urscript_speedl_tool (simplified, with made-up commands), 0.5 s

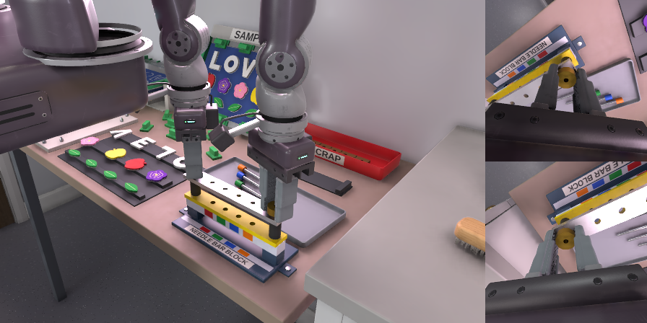R 54 348 495, 0 100 0, -54 0 84, 26. L -84 347 615, 1 100 -1, -10 1 99, 24. Base. Camera 1239, 0 48 88, 100 -1 0

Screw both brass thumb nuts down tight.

right: speedl(in_tool([-0.001, 0.001, 0.002, 0.02, 0.01, 2.26]), a=5)
right: rq_move(254)
left: speedl(in_tool([0.001, -0.001, 0.000, 0.01, 0.01, 2.25]), a=5)
left: rq_move(255)
set_base([0.000, 0.000, 0.000])
